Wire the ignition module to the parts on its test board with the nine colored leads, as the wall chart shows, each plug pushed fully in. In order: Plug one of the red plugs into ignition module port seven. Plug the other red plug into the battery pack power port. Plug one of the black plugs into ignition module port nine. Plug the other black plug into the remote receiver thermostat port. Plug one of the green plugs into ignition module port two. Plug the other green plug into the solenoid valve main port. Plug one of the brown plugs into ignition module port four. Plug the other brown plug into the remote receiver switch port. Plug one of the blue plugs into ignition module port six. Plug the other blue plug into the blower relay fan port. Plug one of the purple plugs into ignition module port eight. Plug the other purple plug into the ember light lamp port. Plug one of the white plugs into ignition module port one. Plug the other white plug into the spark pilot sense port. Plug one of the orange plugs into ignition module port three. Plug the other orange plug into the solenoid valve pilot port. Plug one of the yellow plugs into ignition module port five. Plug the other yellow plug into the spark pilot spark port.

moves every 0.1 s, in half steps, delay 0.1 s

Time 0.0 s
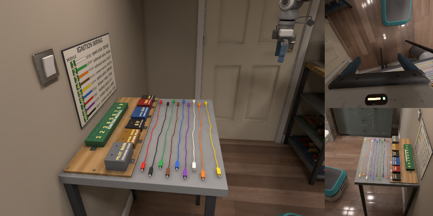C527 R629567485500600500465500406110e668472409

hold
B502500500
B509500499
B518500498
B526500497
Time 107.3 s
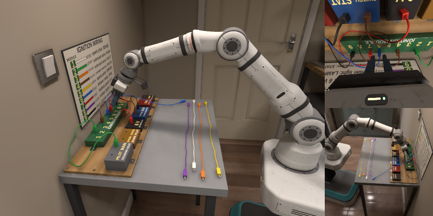C527 R441602458453588508490504401022e556537429

R588430522509484446500
R598448536509484441500
R600474552510484440500
R602498563510482440500
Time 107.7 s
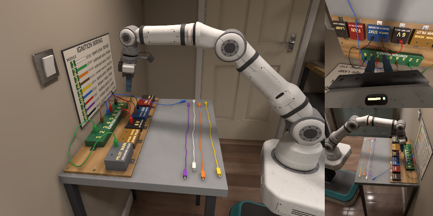C527 R460588464490599511505511401022e555538430

R603518568510482440500
R600530571510482438500
R594540569510482438500
R590548567510484440500
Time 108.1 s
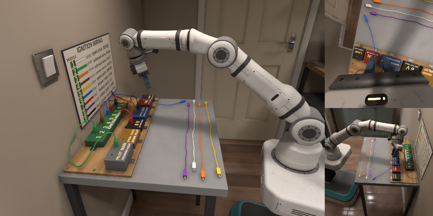C527 R481593479532593520524512404022e550545435

R586554566510484440500
R582560562509482441500
R572564554508484450500
R566560546508488460500
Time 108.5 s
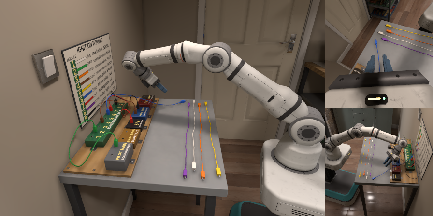C527 R499605493564570531540504408022e547551440

R553554535505492474500
R540546523503496486500
R527532514
R514520507
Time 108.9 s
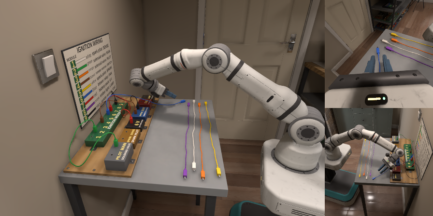C527 R510616499573558537544500410022e547552442

R505510504
R501504503500500500500
hold
hold
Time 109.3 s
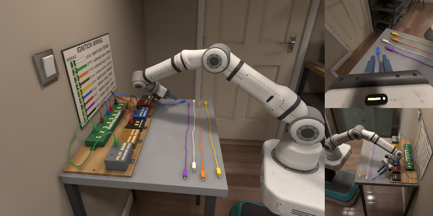C527 R511618500573557537544500410022e548552443

hold
R508502503500498500500
R518506509500496500500
R532510518500494500500
R538514525500492500500
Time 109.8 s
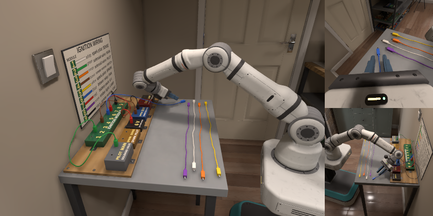C527 R513618501573557538546500411022e549551443

R539518523500492500500
R532522518500494500500
R519524511
R511524506
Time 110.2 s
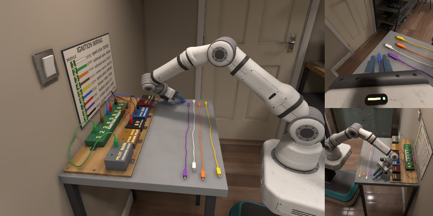C527 R521622506571557542551500414022e553547445

R505518504
R502512501
hold
R500504500
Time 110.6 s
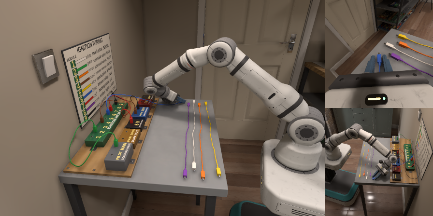C527 R522626507571557542551500414022e553547446

R500504500498500499478
hold
hold
hold
hold
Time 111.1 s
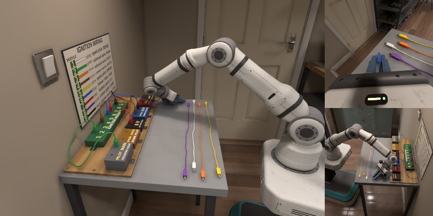C527 R522626507571557542551501414012e553548446

hold
hold
hold
R500488496499500504500
R498468495497502509500
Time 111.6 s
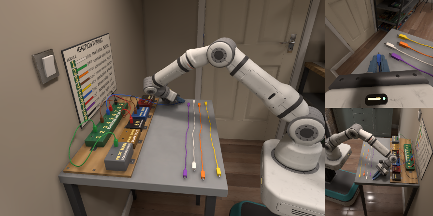C527 R522626507570557542551500414011e553548446

R492436493494508521500
R484414492492512533500
R473402488492516546500
R459402485489518553500
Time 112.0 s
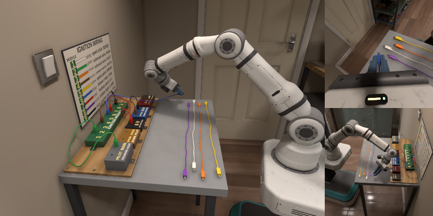C527 R519612505560572535545506411011e559540444

R440412482487520557500
R422426480489520560500
R408442477489520560500
R400454476489520560500
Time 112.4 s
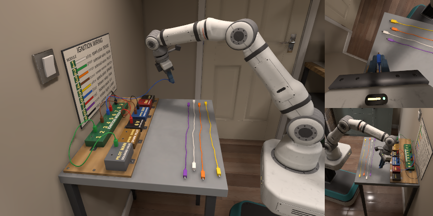C527 R505593501527594521526514404011e568531442

R393466478488520562500
R389472476488520562500
R390478474486520561500
R395492474486520561500
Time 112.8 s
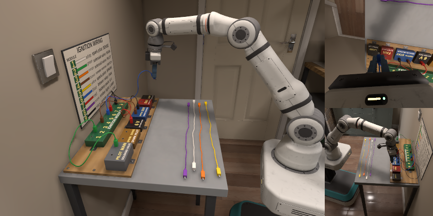C527 R481586496486598511505512401011e569530442

R415522477489518558500
R439550480490518552500
R473576488492514538500
R500590494496508522500
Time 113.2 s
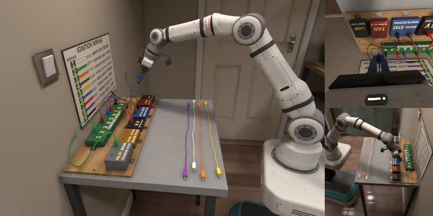C527 R465591491449586507489502401011e573527440

R512584496498504510500
R512566496
R510544497
R506526500
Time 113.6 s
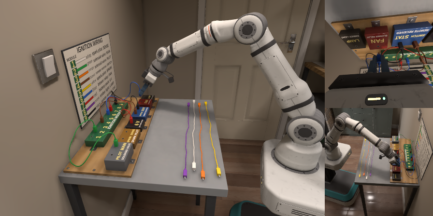C527 R467608490443582508486500401011e574526440

R504512500
hold
hold
R500500500
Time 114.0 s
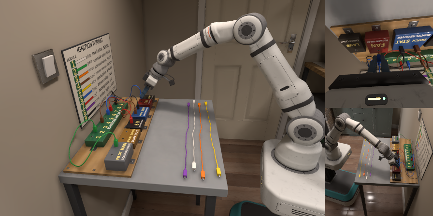C527 R467610490444582508486500401011e573527440

hold
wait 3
R500506500
R500510500
R500510500
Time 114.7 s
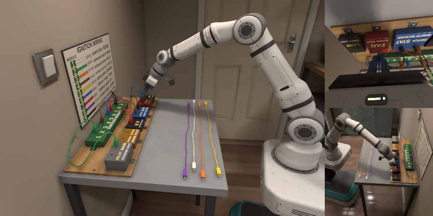C527 R467611490444582508486500401011e573527441

R501508498
R501508498
R500510500
R500518500499500497500
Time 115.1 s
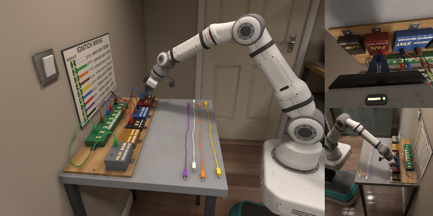C527 R467612490444582508486500401011e573527441

R500528500498500495500
R500534500498500493500
R500542500497500490500
R498546499497500490500
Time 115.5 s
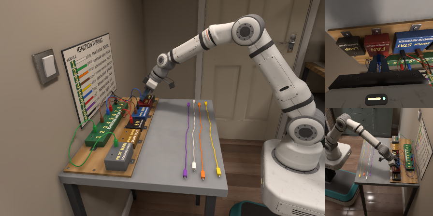C527 R467614490444582508486500401011e572528441

R498554499495500490500
R497556501
R498552499
R500528500498500493500
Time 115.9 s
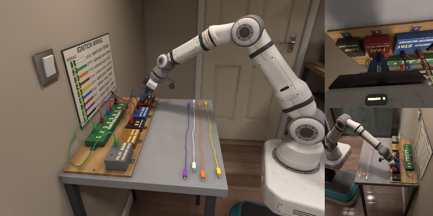C527 R467615490444582508486500401011e571529442

R500504500500500500500
R500498500
hold
hold
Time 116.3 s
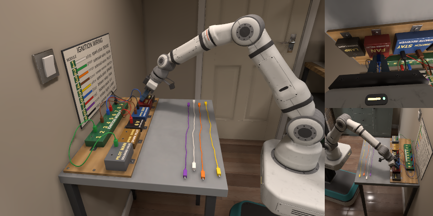C527 R467615490443582508486500401011e572528441

hold
hold
R500496500
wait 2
R500496500499500502511
hold
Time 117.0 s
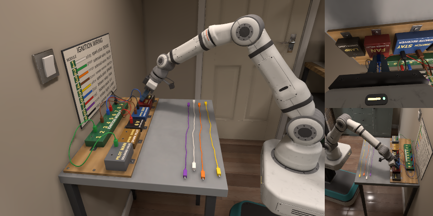C527 R467615490444582508486500401011e572528441

hold
hold
hold
hold
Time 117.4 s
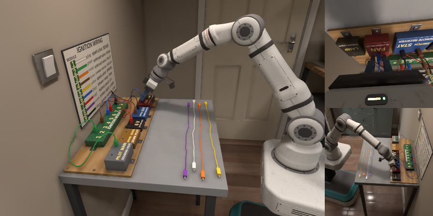C527 R467614490443582508486499401022e572528441

hold
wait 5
R511488498
R523470496499502497500
R538444489492508493500
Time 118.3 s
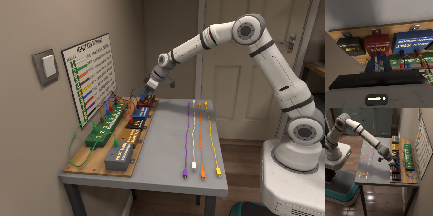C527 R469612490443582508486499401022e573527441

R552430481484514486500
R560426465475520480500
R562430446469526474500
R556446423464530470500
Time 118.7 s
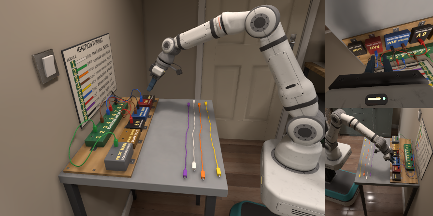C527 R480598484454589502473488404022e581521436

R551464404462532469500
R545482391462532469500
R540494385462532469500
R535502381461534468500
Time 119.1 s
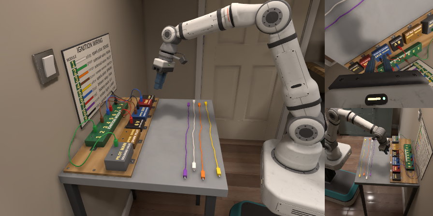C527 R491591463473595486447473420022e586517430

R534506380461534468500
R536514379461532468500
R535518381461532468500
R533522382461534468500
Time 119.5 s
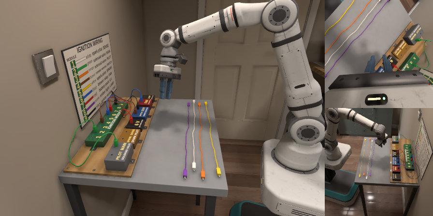C527 R499593437489592464423469445022e588515425

R533526382459534468500
R534532385459532468500
R533536388461532468500
R529542391461534468500
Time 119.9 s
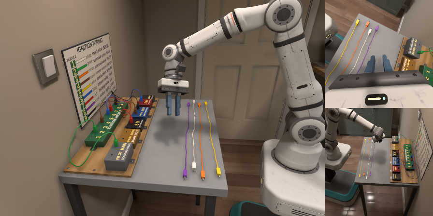C527 R506599413497580440406478475022e588515421

R529546393462532471500
R523550402465528474500
R519550413472524477500
R512548432482516485500
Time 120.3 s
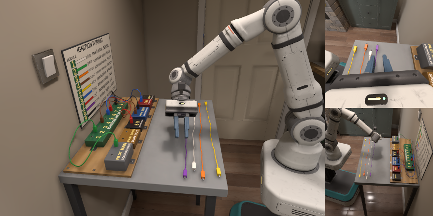C527 R512609391496562422400495501022e586515419

R508544450490508492500
R503532469
R500520483
R501510492
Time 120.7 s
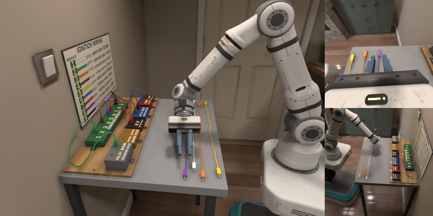C527 R513617381495558418400501506022e581517417

hold
hold
R500500500
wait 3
R498502493
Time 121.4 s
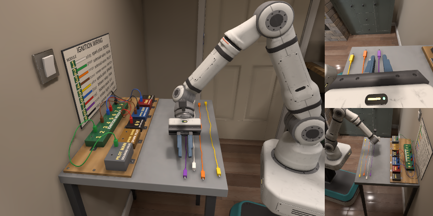C527 R513618380495558418400501506022e580518417

R497506484
R498512471
R500518466499500502500
R499522468
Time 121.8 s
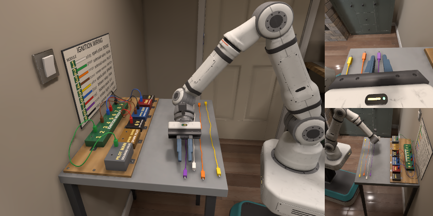C527 R513620376495557418400500506022e579518416

R499524474
R499524485
R499522491
R499516497
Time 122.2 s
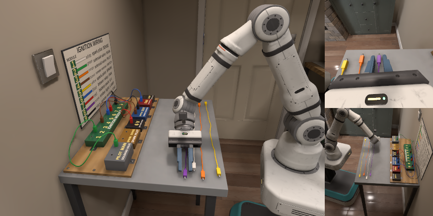C527 R513625371495557418400500506022e575520414

R500510500
hold
hold
R500504500500500500478
hold
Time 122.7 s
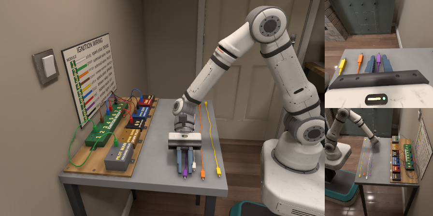C527 R512626371495557418400500506022e573521414

hold
hold
R496504500
hold
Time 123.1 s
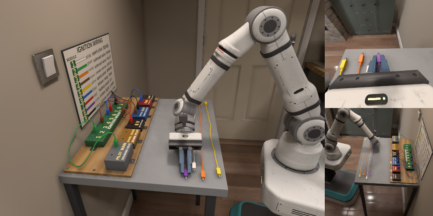C527 R513626371495556418400500506011e573521414

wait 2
R497488503504500501500
R498466506507498505500
R500434511512490509500
R499412519517484513500
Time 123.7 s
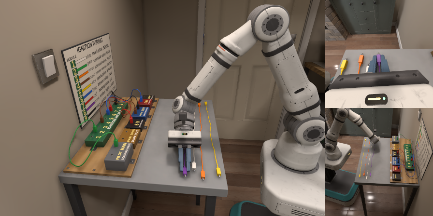C527 R512623372495558419400498505011e576519413

R490404533523480519500
R482406544526476522500
R467422560528476523500
R453440574528476523500
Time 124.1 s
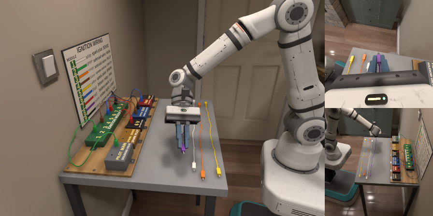C527 R510603378497570429402485489011e590513412

R440458587530474524500
R434474593530474524500
R431484596530474524500
R430488598531474524500
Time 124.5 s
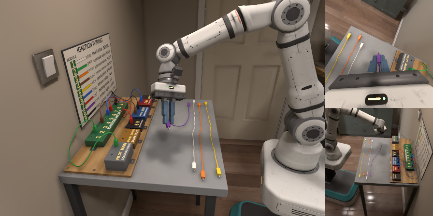C527 R498593397496584445410473466011e587514415

R430490598531474524500
R430490598531474526500
R430490598531474526500
R429490600531474526500
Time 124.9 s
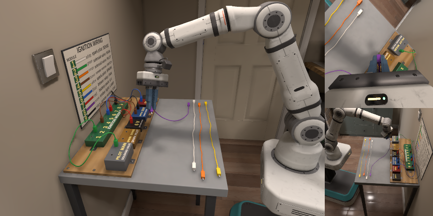C527 R483590418489593464425469442011e578519419

R427490599531472526500
R427490599531472526500
R427490599531474526500
R427490599531474526500
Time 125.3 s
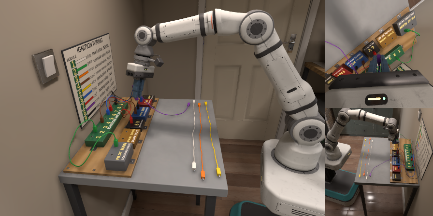C527 R467588440476595482445472422011e570525425

R427492599531474526500
R430496598531474526500
R433512590531474526500
R438530582530474524500
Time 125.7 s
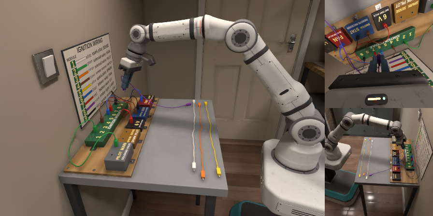C527 R452585462460592498466483407011e562532432

R453558559524478522500
R467580537521482518500
R479582518513490511500
R483576505506496507500
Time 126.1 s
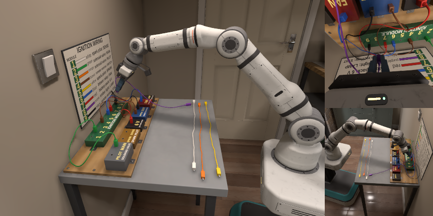C527 R441596476446584507484497401011e558537436

R478558502
R474538501
R476524502
R485514501
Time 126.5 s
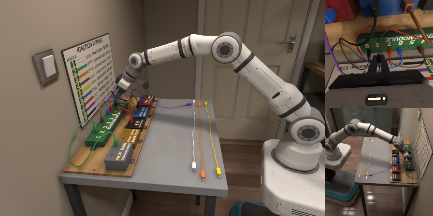C527 R436609477444582508486500401011e553542438

R491504501
hold
hold
R500500500
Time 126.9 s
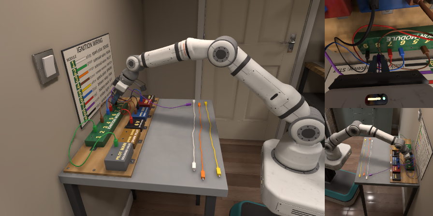C527 R434611477444582508486500401011e551545438

hold
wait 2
R502504501
R502510501
R500510500
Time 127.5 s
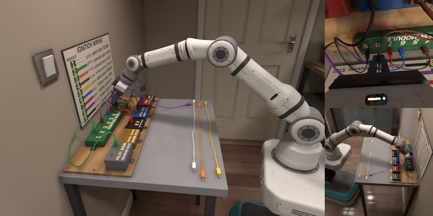C527 R434611477444582508486500401011e551545438

R500510500
R500510500501498498500
R500510500
R502518501500500496500
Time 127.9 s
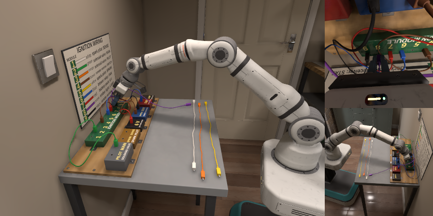C527 R434613477444582508486500401011e551546439

R502528501
R500536500498500493500
R500546500497500490500
R500554500498500489500
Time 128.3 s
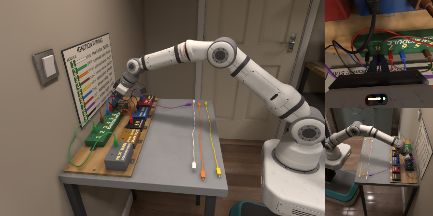C527 R434614477444582508486500401011e550547439

R500562500498500489500
R500564500
R500558500
R500526500498500493500
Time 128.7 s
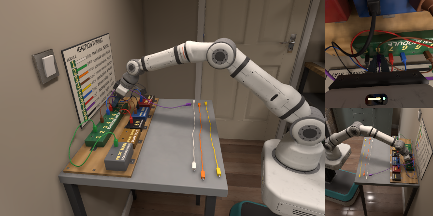C527 R434616477444582508486500401011e550548439

R502502501501500498500
R502498501500500500500
R502496501
hold
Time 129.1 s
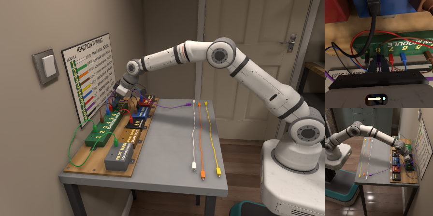C527 R434616477444582508486500401011e550546439

hold
R502496501500500500511
hold
hold
hold
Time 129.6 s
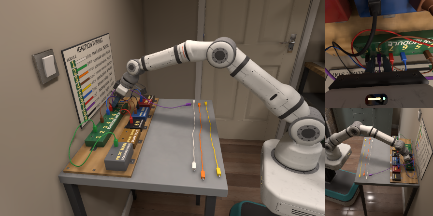C527 R434615477444582508486500401022e551546439

hold
hold
R510488497
R520472497501500496500
R536446496502498488500
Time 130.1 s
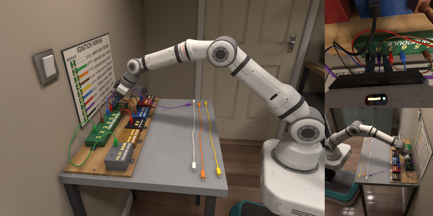C527 R435613477444583508486500401022e551545439

R549430495502494477500
R562420495502490465500
R573420497505488453500
R586432504505488446500
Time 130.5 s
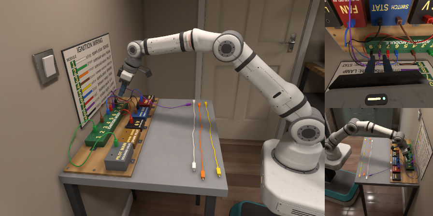C527 R447598476462592507492504400022e555540437

R598448511504488442500
R608470519505486440500
R613494523506486438500
R614514527506486438500
